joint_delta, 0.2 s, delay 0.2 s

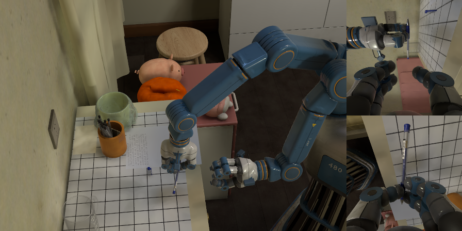R joints 0 51 -36 71 8 53 31, 564 -392 129, 4 -5 -100, 54 -84 7, 0, tips 0 -12 108, 15 9 112, -15 9 112. L joints -59 86 -28 96 11 -72 13, 519 -271 131, 77 -64 0, 0 0 -100, 28, tips 0 26 116, 15 -25 118, -15 -25 118. Torso joints 132. Camera 1230 221 1248, -52 -48 -70, -66 75 -3

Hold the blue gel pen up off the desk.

R512476535509468501376500t500505496i500496497m500497498 L526527499385495580487499t500500500i500500500m500500500
